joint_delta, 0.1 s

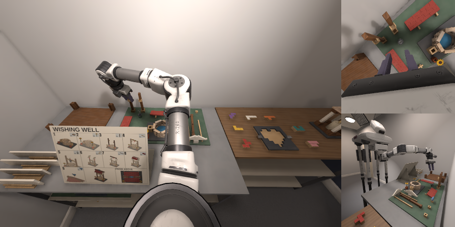R joints 8 106 -96 78 -93 89 -86, 819 279 210, 30 -14 -94, -42 -91 0, 36. Torso joints 667. Base. Camera 252 2 642, 72 2 -70, 3 -100 0

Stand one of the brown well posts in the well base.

R444481505359490451254500 B500500500
